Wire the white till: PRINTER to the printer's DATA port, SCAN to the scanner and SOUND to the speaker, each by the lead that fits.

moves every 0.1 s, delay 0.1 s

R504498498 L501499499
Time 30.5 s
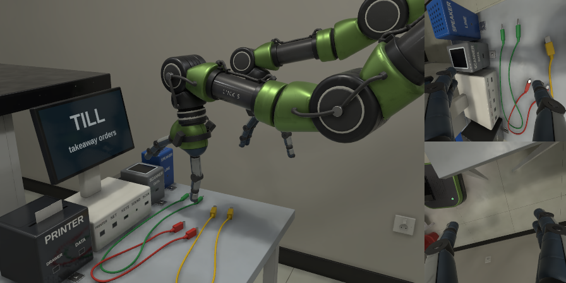C518 R537588507500600500422501562126t500425646i512574647m488574647e596502482 L478587458463588530569548445126t500575645i512426647m488426647e555532397

R504495498e499495501 L501496500
R504488498e500489501 L501490500e498488502
R504479498e501485500 L502480500e498480502
R504470498e501478500 L502471499e498474502
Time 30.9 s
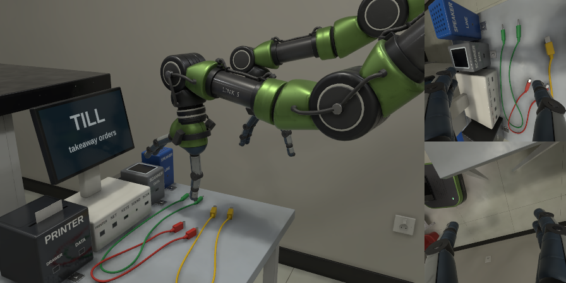C518 R537585507501600500422501562126t500425646i512574647m488574647e596499482 L478585458463588530569548445126t500575645i512426647m488426647e555530397

R505465498e499470501 L502466499e498470502
R505464498e498466501 L502465499e497468502
R505467498e498466501 L501468499e497467502
R505473498e500471500 L501474500e497467502
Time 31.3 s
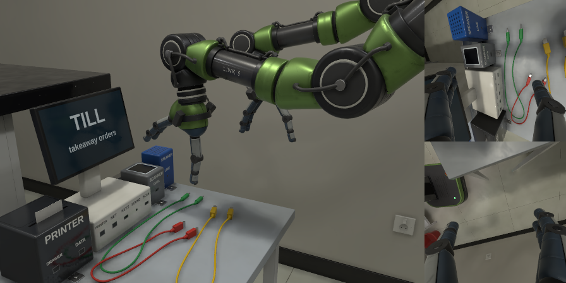C518 R537574507501600500422501562126t500425646i512574647m488574647e597490482 L478574458463588530569548445126t500575645i512426647m488426647e555521397

R505482498e499474501 L501483500e498475502
Re498483501
R504495498
hold
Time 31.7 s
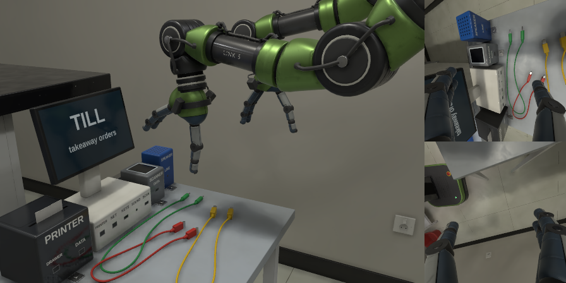C518 R537571507501600500422501562126t500425646i512574647m488574647e596485482 L478570458463588530569548445126t500575645i512426647m488426647e555515397

hold
hold
hold
Rt500506500i500494500m500494500 L509501494501506502500t500494500i500506500m500506500
R504498498501503500500t500512500i500488500m500488500 L518504487501512504500t500488500i500512500m500512500
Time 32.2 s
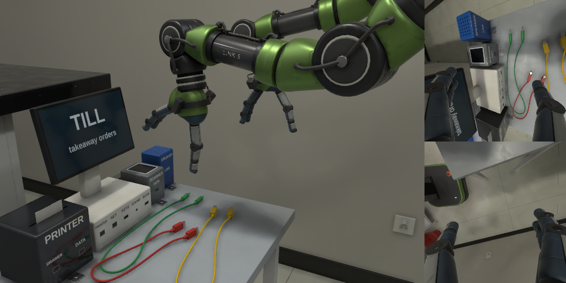C518 R537570507501600500422501562126t500425646i512573647m488573647e596484482 L478570458463588530569548445126t500575645i512426647m488426647e555516396

R501499498502516500500t500511500i500489500m500489500 L531508477501521507500t500488500i500512500m500512500
R498502496505530500500t500511499i500490499m500490499 L540510470502528508500t500489500i500511500m500511500
R496507486506538500500t500511499i500489499m500489499 L547512465502533509500t500489500i500511500m500511500
R497513473506537498500t500511500i500489500m500489500 L550513464503535508500t500489500i500511500m500511500
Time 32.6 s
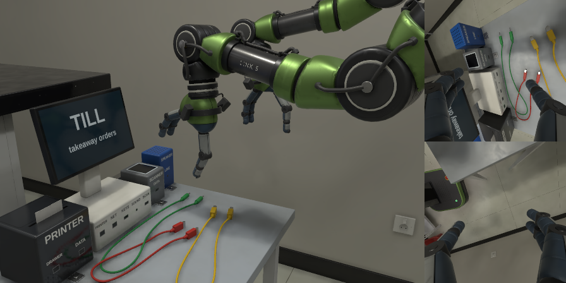C518 R536571507501600502431499573106t500438646i512561647m488561647e597486482 L486572453464585538554552434106t500562646i512439647m488439647e564525389

R500519456504527496500t500512500i500488500m500488500 L551514463504536508500t500489500i500511500m500511500
R502523442502515495500t500513500i500487500m500487500 L550514463505536507500t500489500i500511500m500511500
R505527432499504495500t500512500i500488500m500488500 L549515463506536507500t500489500i500511500m500511500
R507528427498497496500t500512500i500488500m500488500 L549514463506536506500t500489500i500511500m500511500
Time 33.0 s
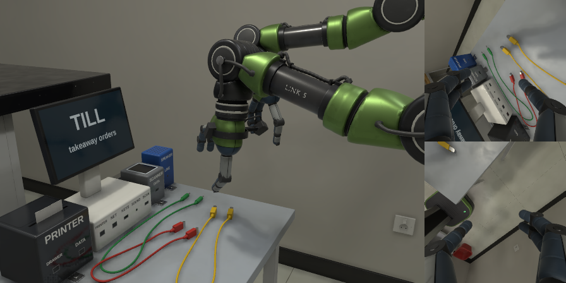C518 R535576496506600507459496591077t500452645i512547647m488547647e602499474 L502577441475580554519559421079t500549646i512452647m488452647e581535374

R508529426498494498500t500512500i500488500m500488500 L550514463507536505500t500489500i500512500m500512500
R509529426498492501500t500512500i500488500m500488500 L550514464508536504500t500488500i500512500m500512500
R509529427498491502500t500512500i500488500m500488500 L550514465508535503500t500488500i500512500m500512500
R509528429498491503500t500512500i500488500m500488500 L548514466508534502500t500487500i500513500m500513500
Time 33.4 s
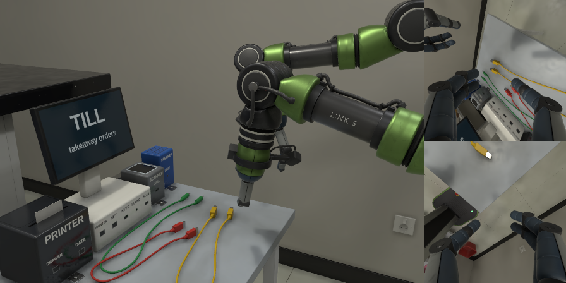C518 R537586472509599506455499589049t500467646i512533647m488533647e605508462 L518581430496575566484565426052t500535646i512466647m488466647e597539361

R508523439498490503500t500512500i500488500m500488500 L541512471507529501500t500497499i500502499m500502499
R507518453498489504500t500503499i500498499m500498499 L532509477506523501500t500493498i500505499m500505499
R505511472t500503500i500497500m500497500 L520505487t500498500i500501500m500501500
R503505487499495502500t500503499i500498499m500498499 L510502494t500494499i500505499m500505499
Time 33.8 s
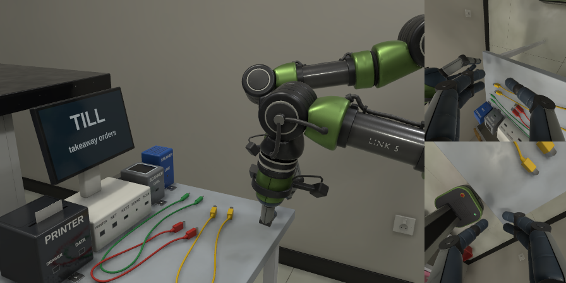C518 R539595449505600505444499583025t500479645i512521646m488521646e610514451 L534586419520568570458571443032t500524645i512475646m488475646e609540355

R502502496t500507498i500494499m500494499 L505501498500503500500t500492498i500507499m500507499
Rt500501500i500500501m500500501 L502500500t500499500i500501500m500501500
R502499500500500500500t500503500i500498500m500498500 Lt500497500i500502500m500502500
Rt500498502i500500501m500500501 Lt500503502i500498501m500498501
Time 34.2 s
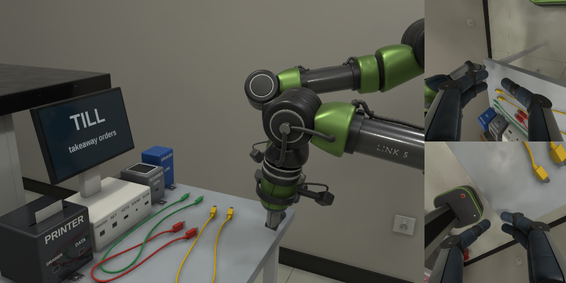C518 R540596447504600504442499581018t500483644i512518646m488518646e610515450 L535586418523568570456571445022t500519644i512480646m488480646e610540355

Rt500502499i500497499m500497499 Lt500502501i500500501m500500501
Rt500498500i500499500m500499500
Rt500499500
R502498500 L503498500
hold
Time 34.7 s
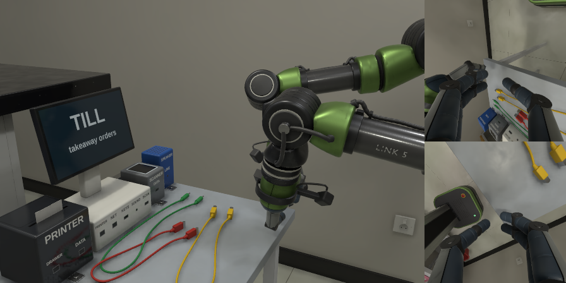C518 R540596447504600504442499581018t500482645i512517646m488517646e610515450 L535586418523568570456571445025t500521645i512479647m488479647e610540355

hold
R502499500
hold
hold
B503500501
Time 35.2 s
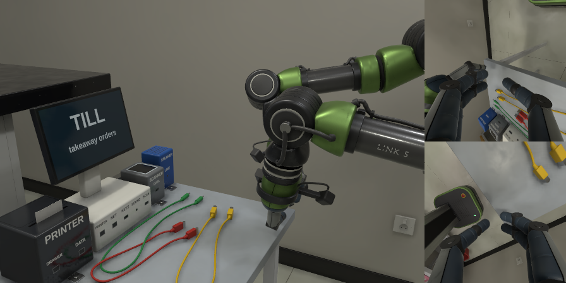C518 R540596447504600504442499581018t500482645i512517646m488517646e610515450 L535586418523568570456571445025t500521645i512479647m488479647e610540355

B510498506
B520496512
B531495518
B540494523
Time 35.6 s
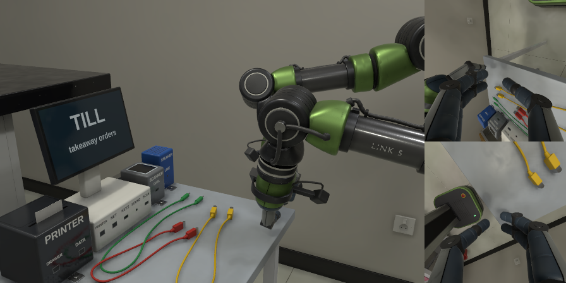C518 R535595448504600505440498580018t500482645i512517646m488517646e606515453 L532586419521568570457571444025t500521645i512479647m488479647e608540357

B547493527
B551493529
B552493530
B551493530
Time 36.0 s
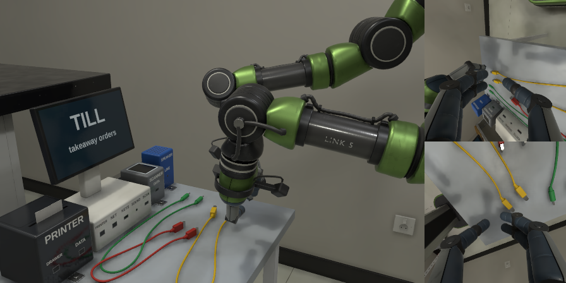C518 R513596455504600504433499574018t500482645i512517646m488517646e582515466 L511586425514568572463571440025t500521645i512479647m488479647e593540371

B548493529
B542494525
B534495520
B525496515
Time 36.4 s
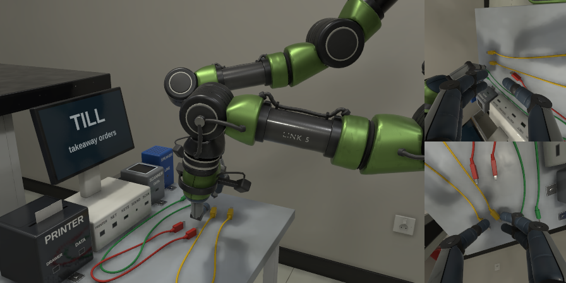C518 R496596457503600505428499569018t500482645i512517646m488517646e567515472 L498586427509568573467571438025t500521645i512479647m488479647e584540378

B515497509
hold
hold
hold
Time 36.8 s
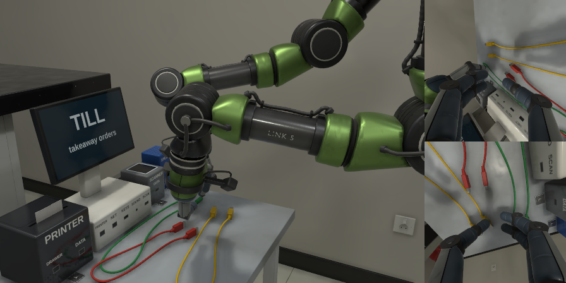C518 R491596457503600505426499568018t500482645i512517646m488517646e560516475 L493586428508568573468571437025t500521645i512479647m488479647e580540381

hold
hold
hold
hold
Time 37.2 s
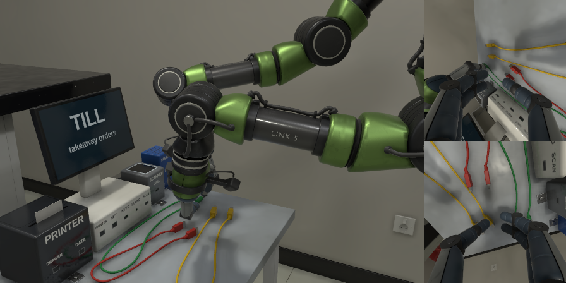C518 R492596457503600505426499568018t500482645i512517646m488517646e560515475 L494586428508568573468571437025t500521645i512479647m488479647e580540381

hold
hold
R513505507
R523511514
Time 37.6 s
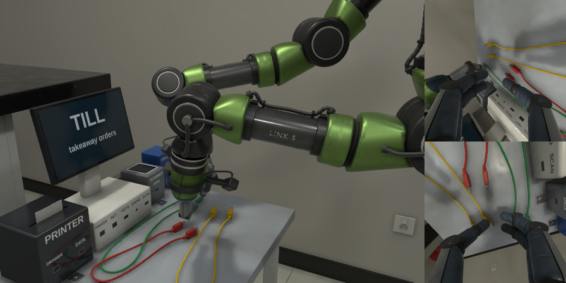C518 R492596457503600505426499568018t500482645i512517646m488517646e561516475 L494586428508568573468571437025t500521645i512479647m488479647e580540381

R532517521
R533517522
R525513516
R515507508
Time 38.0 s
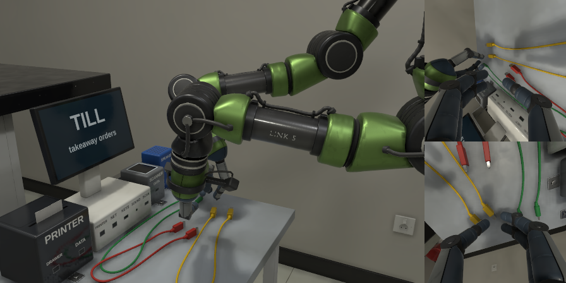C518 R502601464503600505426499568018t500482645i512517646m488517646e571524478 L493586428508568573468571437025t500521645i512479647m488479647e580540381

hold
hold
hold
hold
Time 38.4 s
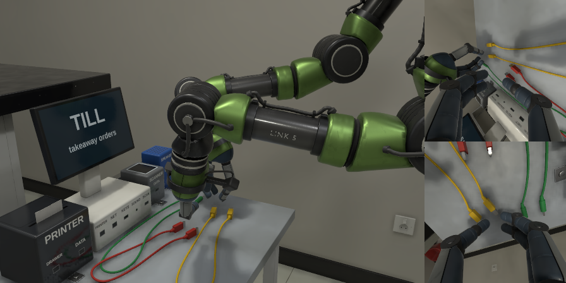C518 R503602464503600505426499568018t500482645i512517646m488517646e572525478 L494586428508568573468571437025t500521645i512479647m488479647e580540381

hold
R502504501
R501509502500501500500
R501516502
R500519502
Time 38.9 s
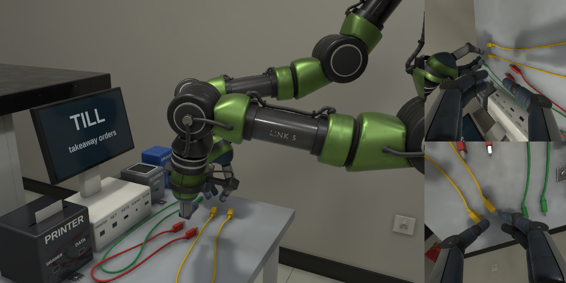C518 R503604465503600505427499568018t500482645i512517646m488517646e571524478 L494586428508568573468571437025t500521645i512479647m488479647e580540381

R501518501
R501513501
R502508501
hold
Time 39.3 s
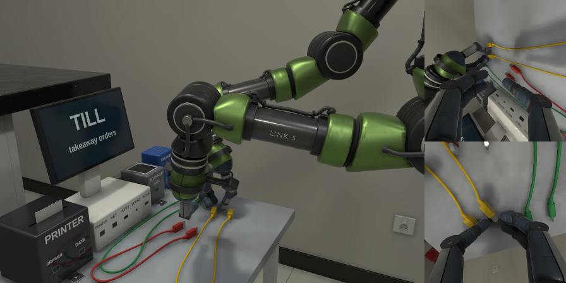C518 R503610465503600505427499568018t500482645i512517646m488517646e569523478 L493586428508568573468571437025t500521645i512479647m488479647e580540381

hold
hold
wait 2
R500500500
hold
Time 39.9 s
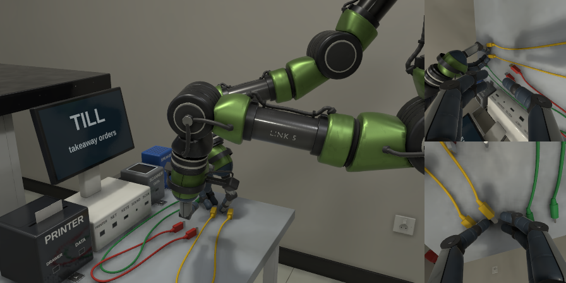C518 R503610465503600505427499568018t500482645i512517646m488517646e569523478 L493586428508568573468571437025t500521645i512479647m488479647e580540381

Ri500501501
Rt500500501i500501501
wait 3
Rt500505500i500496500m500496500
Rt500506500i500495500
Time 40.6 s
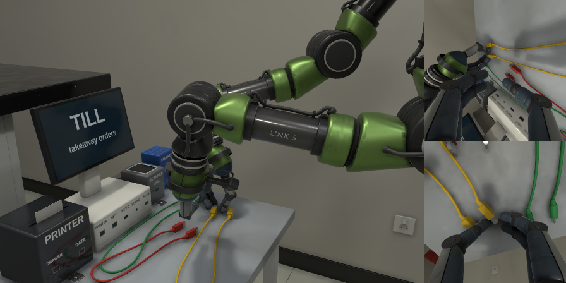C518 R503610465503600505427499568017t500483646i512516647m488516646e568522478 L494586428508568573468571437025t500521645i512479647m488479647e580540381

Ri500494500m500496501
Rt500506499i500494499m500495500
Rt500506500i500494500m500495500
Rt500506500i500495500m500494500
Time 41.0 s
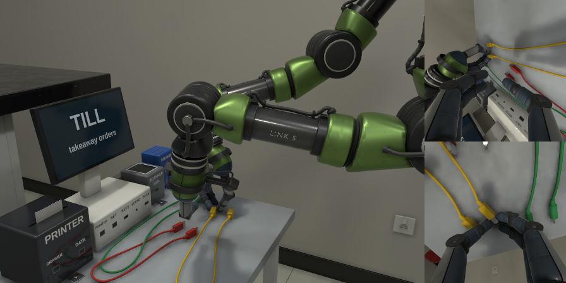C518 R503610465503600505427499568005t500489646i512511647m488512647e568522478 L493586428508568573468571437025t500521645i512479647m488479647e580540381

Rt500499500i500501500m500495500
Rt500499500m500495500
Rt500505497i500495498m500498498
Rt500510496i500492497m500496497
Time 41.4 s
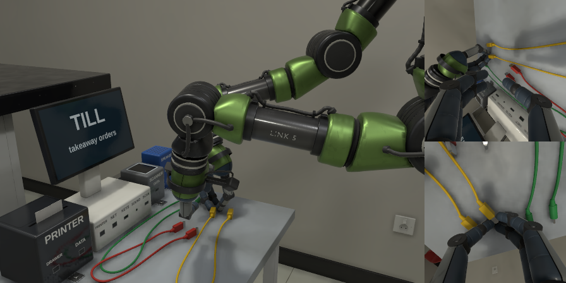C518 R503610465503600505427499568001t500490646i512510647m488506647e568522478 L494586428508568573468571437025t500521645i512479647m488479647e580540381

Rt500513495i500489497m500495497 L501500501500501500500
R502496500t500510496i500489496 L499501504500505500500
R502491500500500502500i500490496 L497502509499510499500
R502485500499498507500i500488495 L494504516498518498500
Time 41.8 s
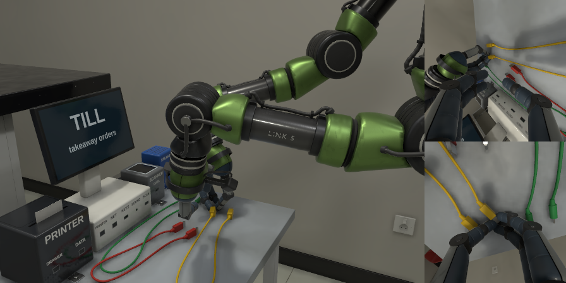C518 R503610465503600505427499568000t500494645i512510647m488503645e569522478 L493586428510568573466571438025t500521645i512479647m488479647e579540381

R503480500499495514500t500508497 L492507522498525497500
R503479500498491522500 L491508526498530497500
R502480500497488528500 L491509528497533497500
R498485498496485531500 L491509528496533498500
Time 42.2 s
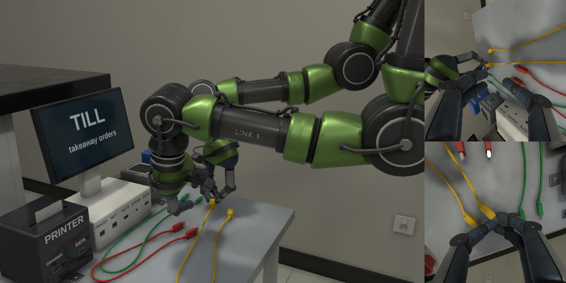C518 R502604465486599503424487564000t500494645i512510647m488503645e579529479 L491589435531569565453571448025t500521645i512479647m488479647e567540384

R492490497496483533500 L491508527496532498500
R488495495495482533500 L492507523497527499500
R485498494495480532500 L494505518498521499500
R484499494494479531500 L496503511
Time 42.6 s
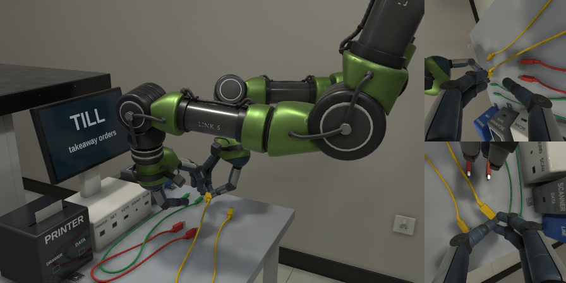C518 R499601464452588492422463550000t500494645i512510647m488503645e596536480 L488592443553570548439571464025t500521645i512479647m488479647e551537391

R484499494494478530500 L499501505499506500500
R486499496495481525500
R490499497496485520500
R494499498498491512500 L501499500
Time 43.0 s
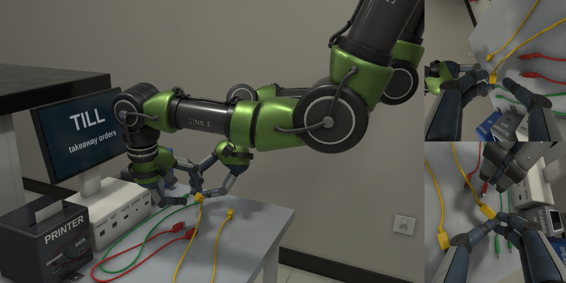C518 R492600461431566471428440535000t500494645i512510647m488503645e603538482 L487593445557570543437571468025t500521645i512479647m488479647e547535394

R498499499499495506500
hold
hold
hold
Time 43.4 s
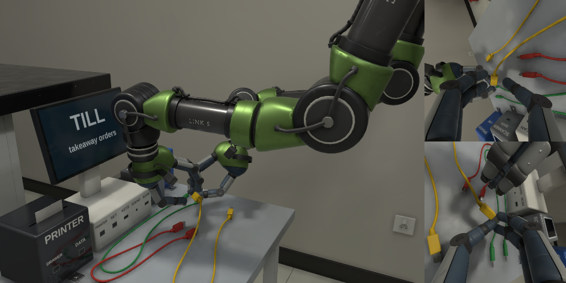C518 R491600461429562467430437532000t500494645i512510647m488503645e604538482 L487593445557570543437571468025t500521645i512479647m488479647e547535394

Rt500507497i500487495
L503501502501500500500
L506506506502499500500
L509510510503499500500
L511514514
L510514515502499500500
